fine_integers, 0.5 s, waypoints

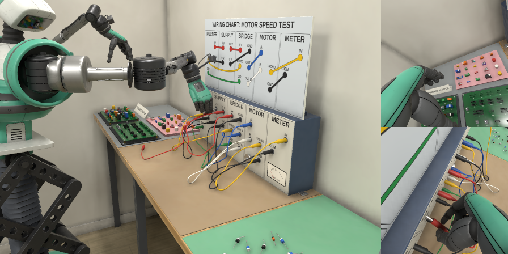R 624 -319 166, 40 20 -89, -32 -88 -34, 3, tips 15 34 123, 16 60 124, 7 44 71, -10 40 64, -21 39 58. L 512 113 353, 0 0 -100, -100 0 0, 96, tips 15 12 123, 21 -106 124, 4 -106 125, -13 -107 122, -28 -104 102. Base. Camera -320 -1164 510, 67 67 -31, 70 -71 -1
62424,-31854,16586,-27474,5650,-5260,289,1529,3417,12325,1569,6042,12396,675,4371,7148,-950,4021,6361,-2094,3933,5773,51194,11281,35320,22206,-22210,63,9600,1510,1198,12309,2107,-10569,12422,399,-10624,12529,-1252,-10686,12156,-2814,-10441,10220,0,0,0

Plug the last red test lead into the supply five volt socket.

62426,-31903,16633,-27474,5647,-5263,820,1529,3017,12425,1569,6342,12496,607,4352,7404,-950,4021,6561,-2094,3933,5973,51189,11284,35319,22207,-22212,66,9600,1509,1198,12309,2107,-10569,12422,399,-10624,12529,-1252,-10686,12156,-2814,-10440,10220,1,0,2
